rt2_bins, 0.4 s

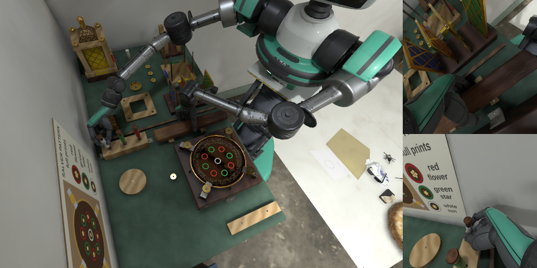R 720 -286 90, 25 65 -72, 93 -37 -1, 0, tips 18 41 123, 22 61 124, 6 41 109, -10 38 59, -21 38 55. L 398 -152 36, 19 45 -88, 35 80 48, 62, tips 15 -7 125, 21 -87 126, 4 -80 126, -12 -81 122, -28 -79 109. Base. Camera 755 188 805, -40 -31 -86, -71 70 8

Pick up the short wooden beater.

0 128 128 128 128 128 128 255 128 128 128 128 128 128 128 128 128 128 128 128 128 128 128 129 131 128 137 123 128 110 128 125 128 129 131 128 128 127 128 128 126 128 128 132 128 128 128 128
